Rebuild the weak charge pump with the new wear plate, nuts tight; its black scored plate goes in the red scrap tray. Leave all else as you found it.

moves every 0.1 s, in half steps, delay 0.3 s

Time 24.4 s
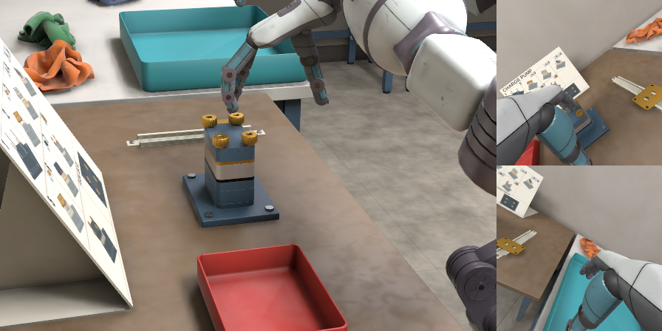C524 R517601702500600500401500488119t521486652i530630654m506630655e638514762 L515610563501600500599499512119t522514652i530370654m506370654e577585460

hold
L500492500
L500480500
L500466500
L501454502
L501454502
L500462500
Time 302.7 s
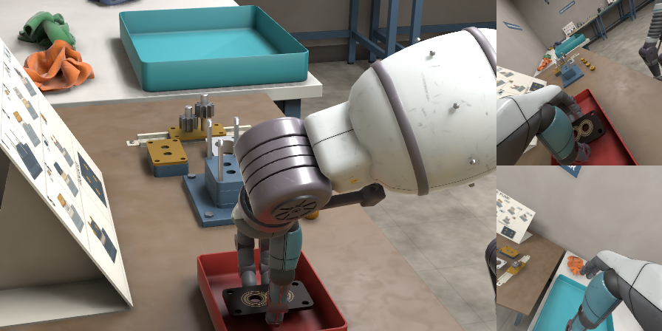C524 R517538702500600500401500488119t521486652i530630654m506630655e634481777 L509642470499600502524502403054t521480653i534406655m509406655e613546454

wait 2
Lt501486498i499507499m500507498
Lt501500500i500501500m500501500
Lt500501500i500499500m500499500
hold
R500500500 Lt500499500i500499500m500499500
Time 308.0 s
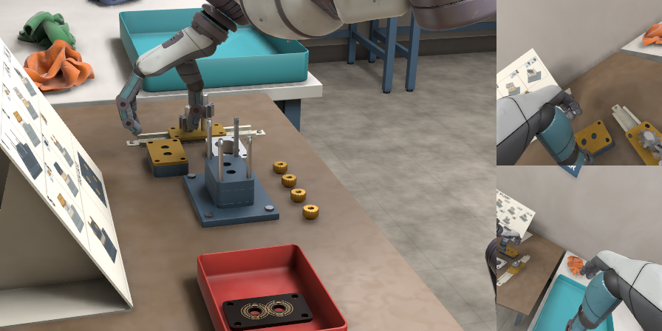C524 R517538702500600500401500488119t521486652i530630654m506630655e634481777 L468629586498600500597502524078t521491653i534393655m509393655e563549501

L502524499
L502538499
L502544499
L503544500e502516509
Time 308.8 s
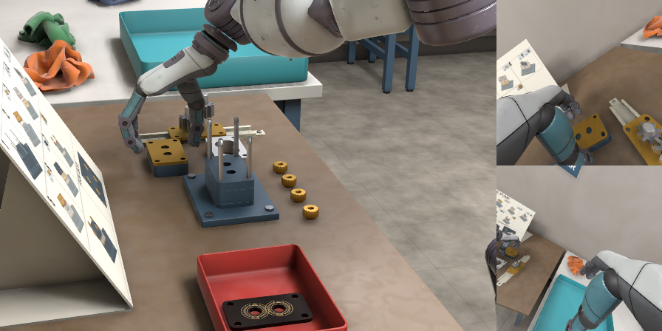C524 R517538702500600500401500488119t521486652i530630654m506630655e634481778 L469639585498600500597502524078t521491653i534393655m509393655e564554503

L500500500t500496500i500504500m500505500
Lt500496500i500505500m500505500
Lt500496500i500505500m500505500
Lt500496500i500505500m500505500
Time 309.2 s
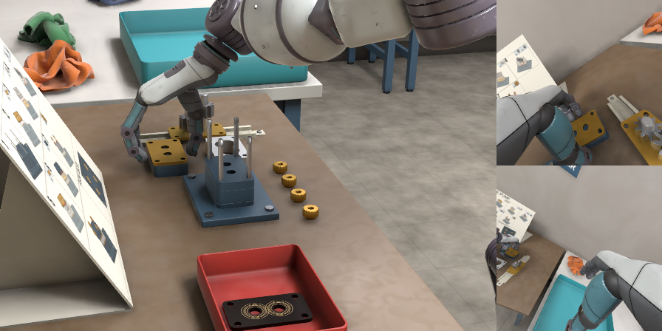C524 R517538702500600500401500488119t521486652i530630654m506630655e634481778 L469641585498600500597502524068t521486653i534397655m509399655e564555503

Lt500496500i500505500m500501500
Lt500501500i500505500
Lt501500500i500501500m500501500
Lt501490499i499504499m500506499
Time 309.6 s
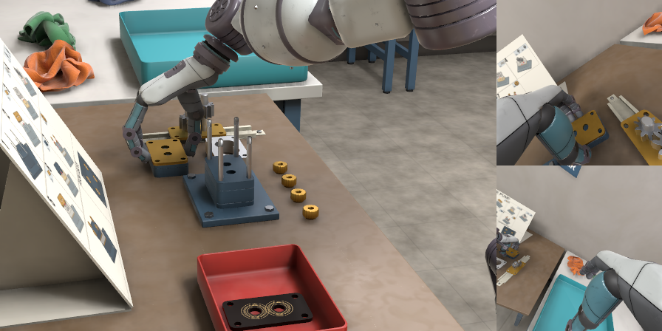C524 R517538702500600500401500488119t521486652i530630654m506630655e634481778 L469641585498600500597502524059t521483653i534403655m509404655e564555503

Lt501479497i499509498m500510497
Lt502472495i499513498m499513496
L500494500t502474495i499512498
L500484500t502473495i499513498m499513497
L500472500
L500460500
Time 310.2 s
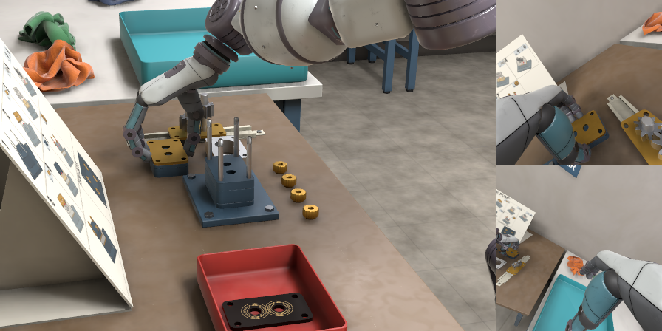C524 R517538702500600500401500488119t521486652i530630654m506630655e634481778 L469641585498600500597502524054t521481653i534406654m509406654e564555503

L505446496
L510436490e502464476
L519428475e507456464
L527424466e516456452
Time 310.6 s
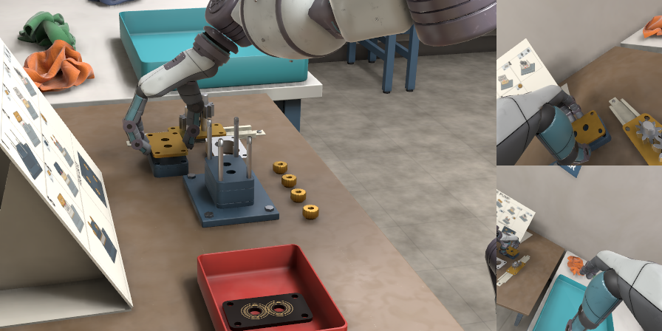C524 R517538702500600500401500488119t521486652i530630654m506630655e634481778 L469637585498600500597502524054t521481653i534406654m509406654e564553502

L534426456e526460445
L542432450e532464440
L549450439499500498500e543470434
L556472431e551478432
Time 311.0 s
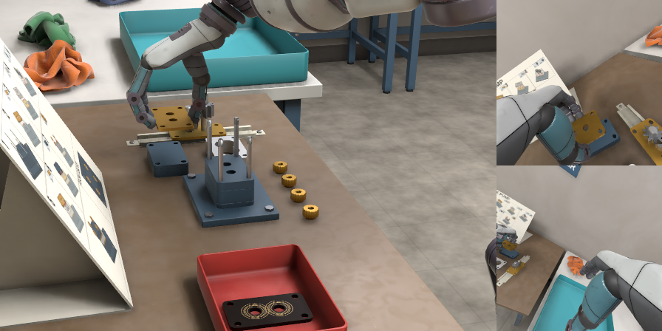C524 R517539702500600500401500488119t521486652i530630654m506630655e634482778 L473621580497600500597503524054t521481653i534406654m509406654e568543491

L558488427e558484432
L556494429e561488435
L552500437e557492443
L544500446e550492451
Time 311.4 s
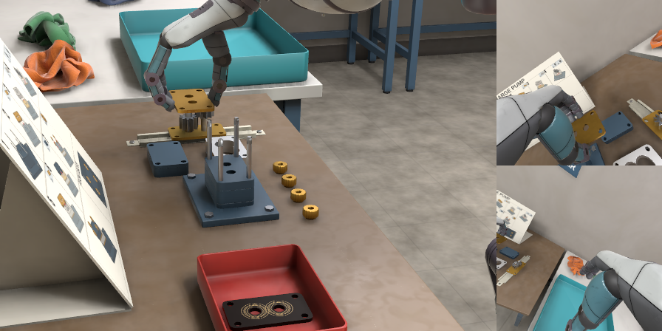C524 R517538702500600499401500488119t521486652i530630654m506630655e634481778 L483612567497600499597503524054t521481653i534406654m509406654e578538477

L535502457e542494463
L529504465e534496471
L517504479e521498484
L508510491t501473495e508502494
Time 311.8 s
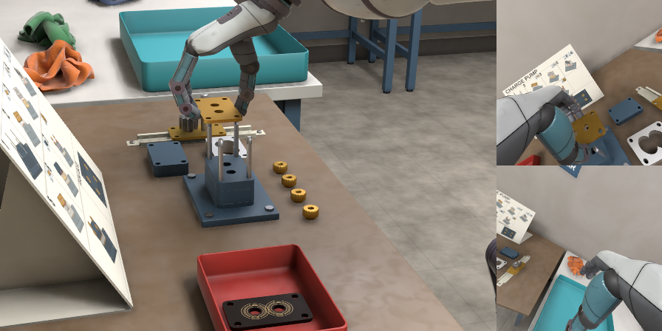C524 R517538701500600500401500488119t521486652i530630654m506630655e634482778 L492612556497600499597503524054t521481653i534406654m509406654e587537469

hold
L500504500
L500500500
hold
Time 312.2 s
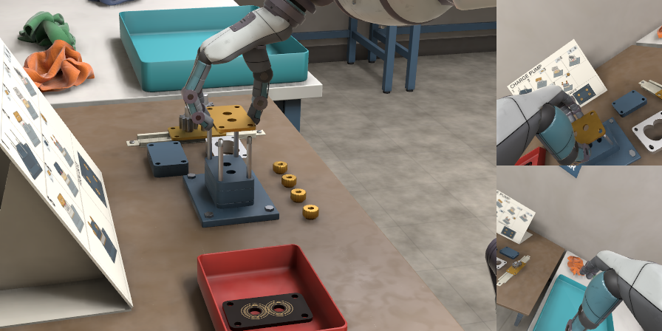C524 R517538702500600500401500488119t521486652i530630654m506630655e634481778 L497613551498600499597503524054t521481653i534406654m509406654e591537465

hold
L500502500
L497506500
L497510500
L500508500
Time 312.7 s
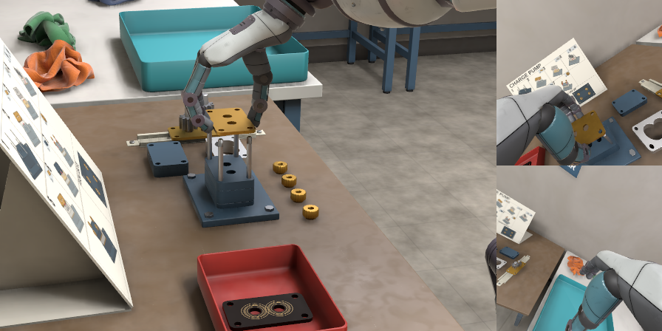C524 R517538702500600500401500488119t521486652i530630654m506630655e634481778 L497614551498600499597502524054t521481653i534406654m509406654e591538465

L502508499
L500508500
L500510500
L500510500
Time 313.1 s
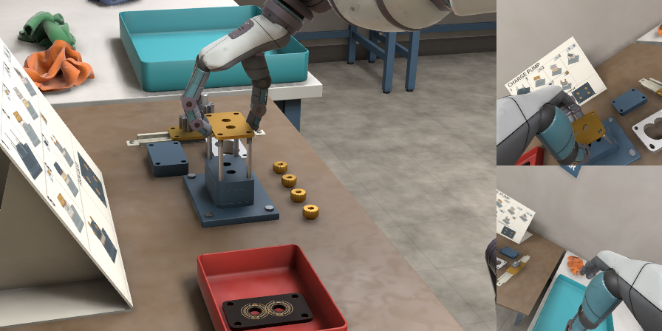C524 R517539702500600500401500488119t521486652i530630654m506630655e634481778 L496616551498600499597502524054t521481653i534406654m509406654e591539465

L500506500
L500502500
hold
hold
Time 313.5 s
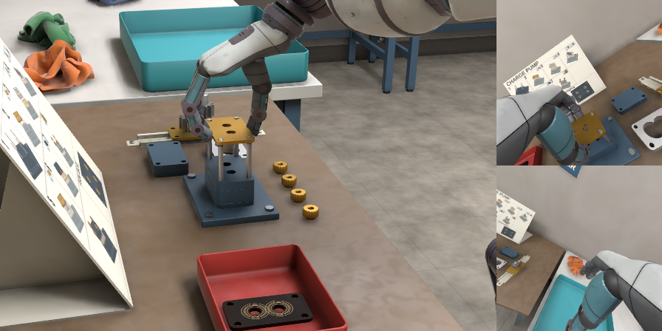C524 R517539702500600500401500488119t521486652i530630654m506630655e634481778 L496618551498600499597502524054t521481653i534406654m509406654e591540466

L500508500
L500518500
L500530500
L500536500e498512504
L500540500e498514507
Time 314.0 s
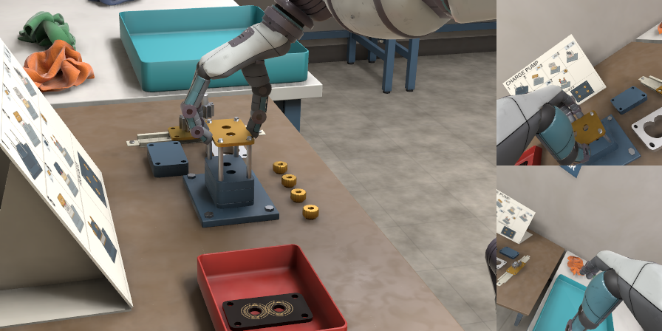C524 R517538702500600500401500488119t521486652i530630654m506630655e634481778 L496620551498600499597502524054t521481653i534406654m509406654e591541466

L500540500e499516506
L500534500e499516506
L501528502e501514504
L500516500e500508503
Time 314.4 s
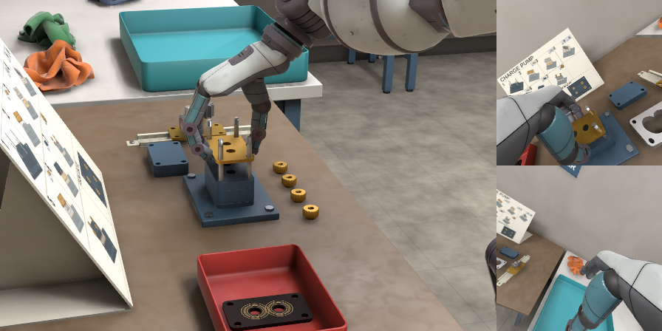C524 R517539702500600500401500488119t521486652i530630654m506630655e634481778 L496626551498600499597502524054t521481653i534406654m509406654e591543467

L500510500e501504502
Le500504500
hold
hold
